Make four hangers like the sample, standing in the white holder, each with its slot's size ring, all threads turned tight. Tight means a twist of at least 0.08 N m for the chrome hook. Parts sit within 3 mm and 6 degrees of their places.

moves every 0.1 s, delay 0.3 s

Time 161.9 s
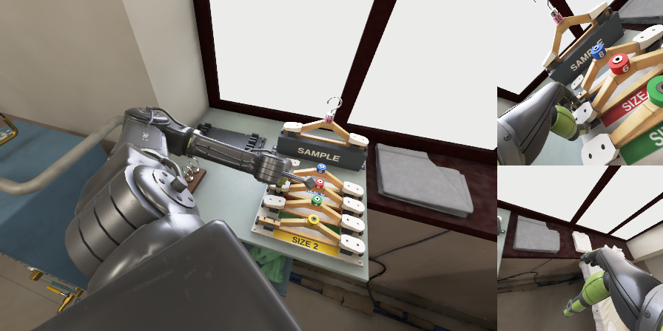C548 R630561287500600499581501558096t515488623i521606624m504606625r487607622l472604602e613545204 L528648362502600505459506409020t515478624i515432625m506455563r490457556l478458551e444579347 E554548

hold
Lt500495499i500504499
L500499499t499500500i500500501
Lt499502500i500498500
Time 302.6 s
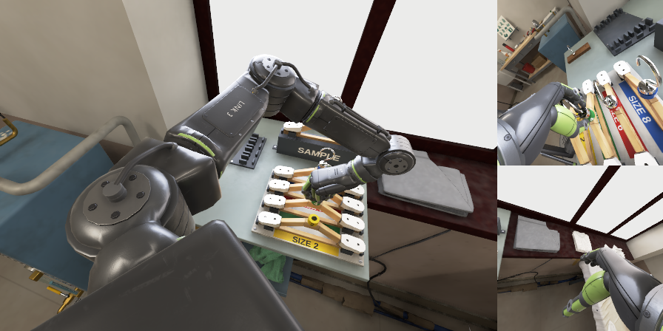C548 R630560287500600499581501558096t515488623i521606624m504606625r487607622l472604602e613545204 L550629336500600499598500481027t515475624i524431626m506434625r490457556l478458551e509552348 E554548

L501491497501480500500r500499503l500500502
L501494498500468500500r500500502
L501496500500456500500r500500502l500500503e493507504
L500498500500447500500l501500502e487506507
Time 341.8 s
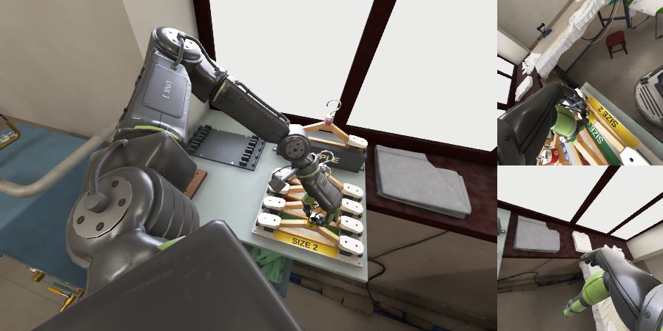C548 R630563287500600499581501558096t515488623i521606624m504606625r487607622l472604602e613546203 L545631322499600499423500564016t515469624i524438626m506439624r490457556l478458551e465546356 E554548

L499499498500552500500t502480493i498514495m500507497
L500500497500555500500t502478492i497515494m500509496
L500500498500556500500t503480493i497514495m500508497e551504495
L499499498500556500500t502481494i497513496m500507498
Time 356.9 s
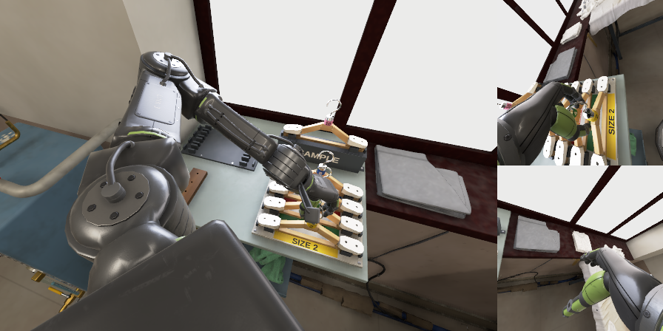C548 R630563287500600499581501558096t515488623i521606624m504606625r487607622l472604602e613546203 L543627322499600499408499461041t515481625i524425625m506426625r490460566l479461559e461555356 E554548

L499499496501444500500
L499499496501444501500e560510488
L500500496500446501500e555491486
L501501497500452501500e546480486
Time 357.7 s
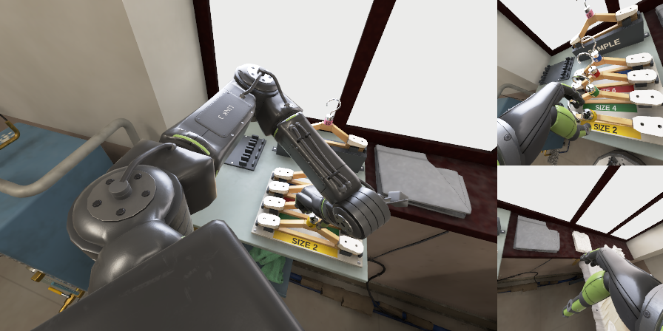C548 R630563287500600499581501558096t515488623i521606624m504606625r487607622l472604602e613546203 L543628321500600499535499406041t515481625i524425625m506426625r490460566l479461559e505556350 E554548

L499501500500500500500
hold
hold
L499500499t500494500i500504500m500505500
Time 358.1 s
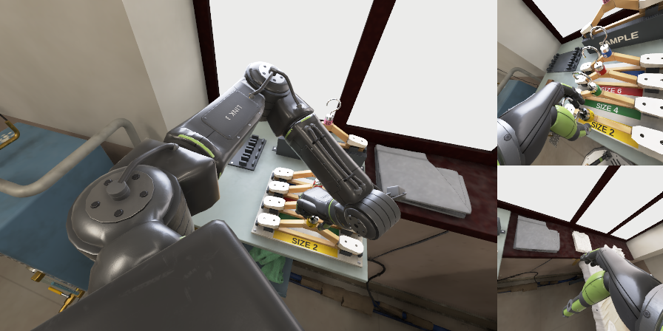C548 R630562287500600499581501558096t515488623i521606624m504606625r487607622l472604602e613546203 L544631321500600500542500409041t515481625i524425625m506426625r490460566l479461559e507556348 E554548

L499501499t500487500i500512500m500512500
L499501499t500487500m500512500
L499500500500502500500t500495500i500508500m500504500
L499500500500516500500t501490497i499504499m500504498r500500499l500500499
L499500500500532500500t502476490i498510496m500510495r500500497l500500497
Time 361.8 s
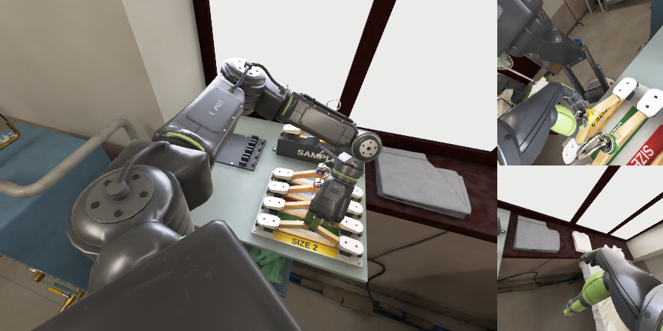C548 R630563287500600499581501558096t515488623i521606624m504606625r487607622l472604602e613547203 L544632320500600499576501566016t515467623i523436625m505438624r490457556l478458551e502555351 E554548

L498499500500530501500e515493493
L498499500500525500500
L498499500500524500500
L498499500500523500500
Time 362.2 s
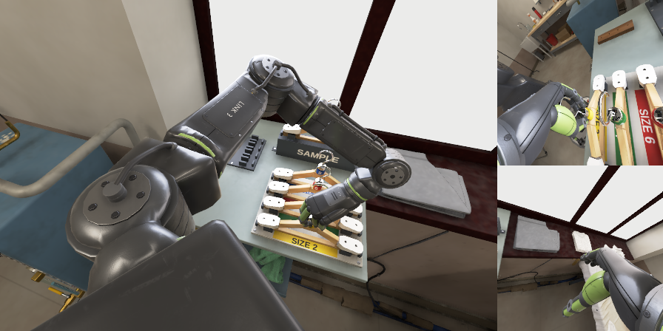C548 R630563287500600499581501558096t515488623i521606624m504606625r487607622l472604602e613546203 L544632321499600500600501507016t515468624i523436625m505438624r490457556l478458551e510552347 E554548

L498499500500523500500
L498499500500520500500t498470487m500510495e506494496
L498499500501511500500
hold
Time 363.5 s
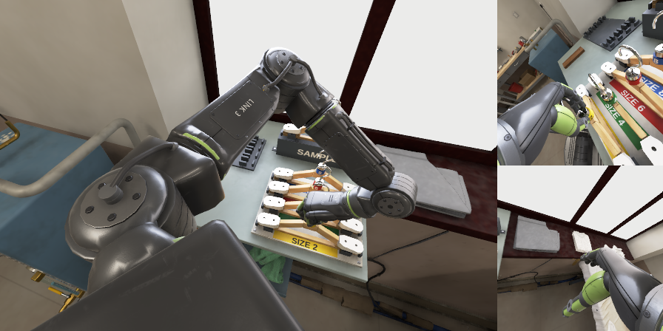C548 R630563287500600499581501558096t515488623i521606624m504606625r487607622l472604602e613546203 L544632321499600500590501457017t518469624i523435625m505439624r490457556l478458551e513549345 E554548

L499483499t498517500i500486500m501482501r500501503l501503504
L499470499t498510500i500493500m501489500r500502506l500501503
L500457499l500501502
L499451500500497500500r500500504l500500502e492473500
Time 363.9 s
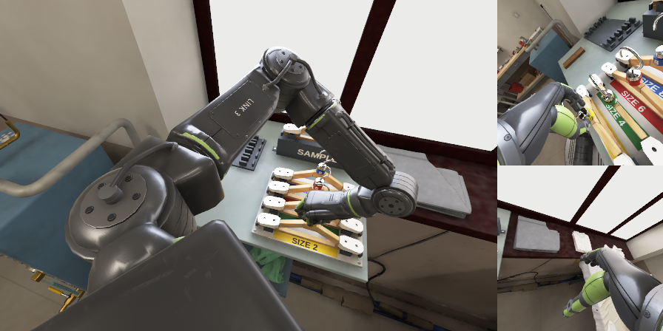C548 R630563287500600499581501558096t515488623i521606624m504606625r487607622l472604602e613546203 L544630321499600500590501457044t517482624i523422626m505425625r490459558l478459553e513547345 E554548

L496455503500486500500r500499503
L493464507500473500500r500500502l501500502
L491474511500462500500r500500502
L489480514500454500500l500500502e474496510
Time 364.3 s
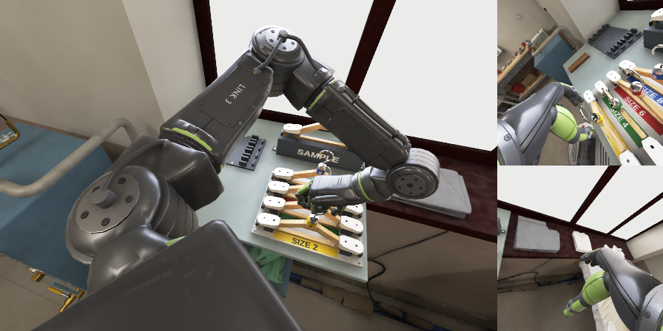C548 R630563287500600499581501558096t515488623i521606624m504606625r487607622l472604602e613546203 L544612321500600500592500461054t516488624i523419625m506419625r490460563l478461556e508537346 E554548

L488484514500451500500r500500501l500500502e471497510
L488487514500451500500e468499510
L488490514500451500500e463502510
L488491514500450500500e459504509
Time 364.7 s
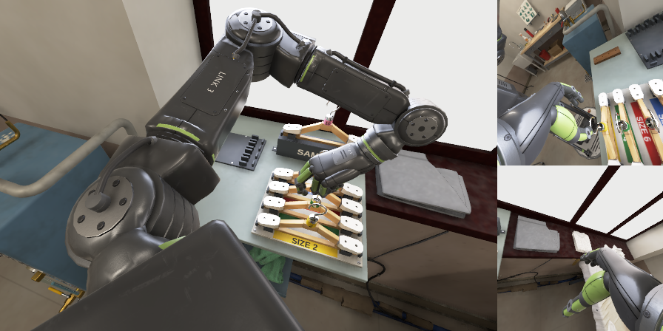C548 R630563287500600499581501558096t515488623i521606624m504606625r487607622l472604602e613547203 L540601326499600500598501521054t515488624i523419625m506419625r490459566l478461558e496534351 E554548

L488493513500451500500e456505507
L488494513500451500500e453505504
L488494513500451499500e450507501
L488495513500451500500e449511498
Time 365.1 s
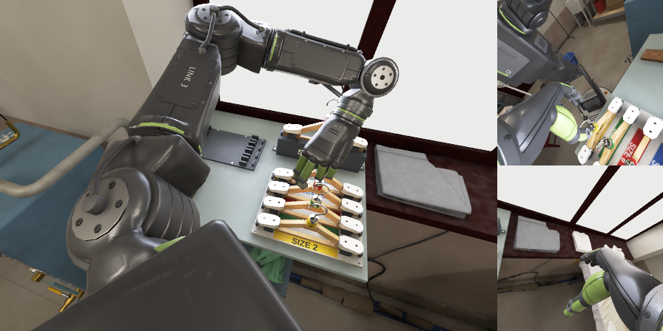C548 R630563287500600499581501558096t515488623i521606624m504606625r487607622l472604602e613546203 L535597333499600499556501583054t515488624i523419625m506419625r490459566l478461559e478535355 E554548

L488496513500452500500e450512494
L488497513501450500500e449516490
L489498512501451500500e449518486
L489499512500451500500
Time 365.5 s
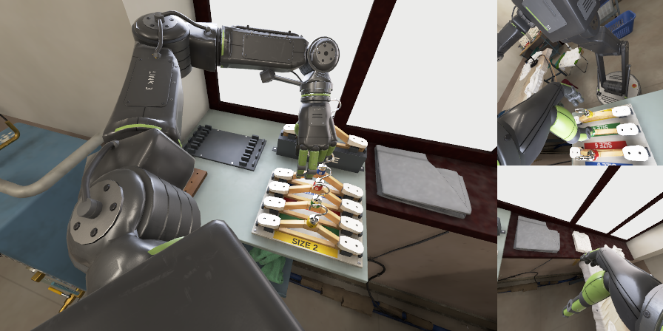C548 R630563287500600499581501558096t515488623i521606624m504606625r487607622l472604602e613547203 L531595339500600499485501599054t515488624i523419625m506419625r490459566l478461559e455540354 E554548

L489499513500450500500
L489500513500451500500
L489502513500450500500
L489503512500451500500
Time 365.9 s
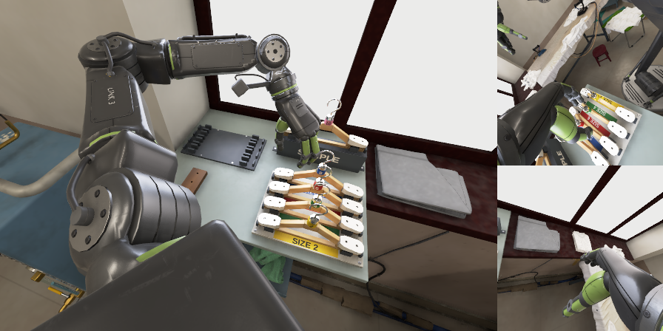C548 R630562287500600499581501558096t515488623i521606624m504606625r487607622l472604602e613546203 L526595346500600499421500562054t515488624i523419625m506419625r490459566l478461559e434549347 E554548

L489505512500453500500
L491506511500457500500
L492508509500463500500e497505496
L494509507500471500500e500503499
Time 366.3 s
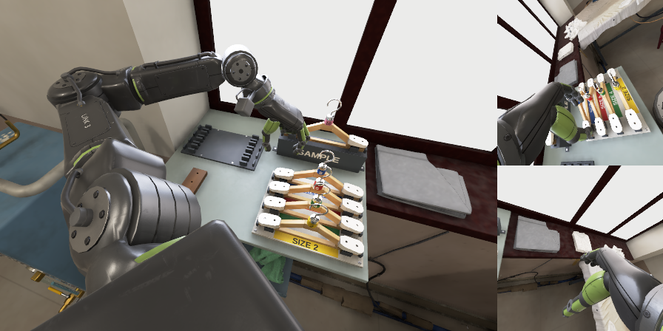C548 R630562287500600499581501558096t515488623i521606624m504606625r487607622l472604602e613546203 L521596352500600499400500492054t515488624i523419625m506419625r490459566l478461559e423559339 E554548

L496510505501481500500e501500501
L497510502501489500500e502498501
L498506499e501500500
L499501498500499500500
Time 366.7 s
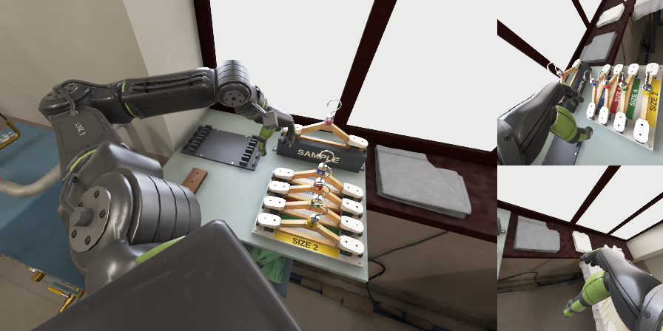C548 R630563287500600499581501558096t515488623i521606624m504606625r487607622l472604602e613547203 L518601356501600499417500444054t515488624i523419625m506419625r490459566l478461559e421560338 E554548

hold
hold
hold
L500498499
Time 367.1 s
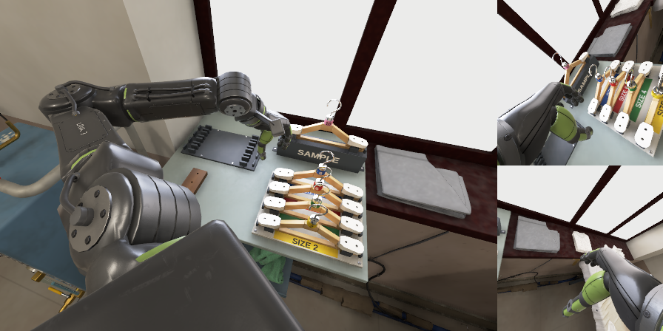C548 R630563287500600499581501558096t515488623i521606624m504606625r487607622l472604602e613547203 L518603357501600500421500439054t515488624i523419625m506419625r490459566l478461559e421561338 E554548

hold
hold
hold
hold
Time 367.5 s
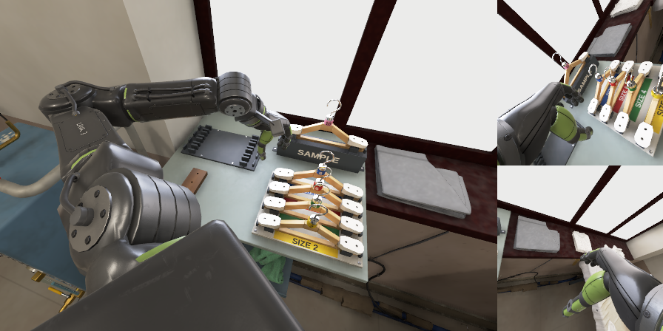C548 R630563287500600499581501558096t515488623i521606624m504606625r487607622l472604602e613547203 L518603357501600500421500439054t515488624i523419625m506419625r490459566l478461559e421560338 E554548

hold
hold
hold
hold
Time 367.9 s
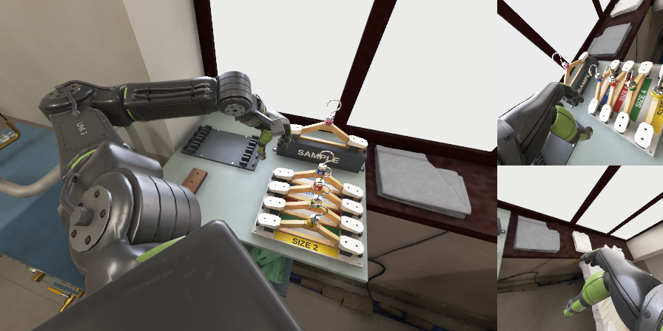C548 R630563287500600499581501558096t515488623i521606624m504606625r487607622l472604602e613547203 L518603357501600500421500439054t515488624i523419625m506419625r490459566l478461559e421560338 E554548

done
